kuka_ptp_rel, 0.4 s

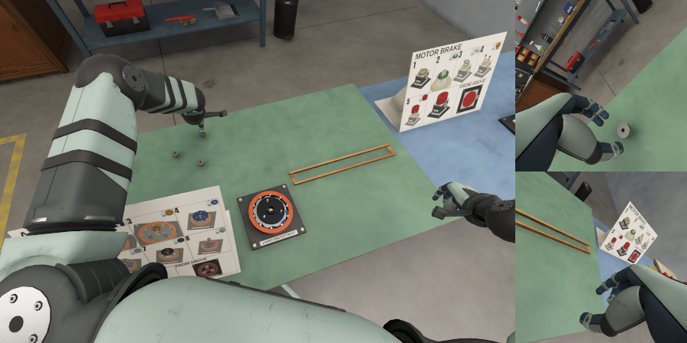R joints 148 31 -26 128 -10 24 -33, 421 -381 172, 1 0 -100, 98 -18 1, 20, tips 12 16 104, 13 62 105, 5 36 62, -8 34 55. L joints 104 17 17 72 31 6 10, 622 334 74, -1 0 -100, -80 -60 1, 35, tips 13 -15 105, 20 -63 105, 5 -63 105, -8 -34 55. Torso joints 799. Base. Head 12 60. Camera 120 14 715, 49 10 -87, 21 -98 0

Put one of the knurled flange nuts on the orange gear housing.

R: PTP_REL {A1 0.04, A2 0.00, A3 -0.02, A4 0.07, A5 -0.01, A6 0.05, A7 -0.02}
R: GRIP(20.6)
L: PTP_REL {A1 -2.40, A2 0.18, A3 -0.55, A4 -4.11, A5 -1.61, A6 -1.53, A7 -1.27}
L: GRIP(35.6)
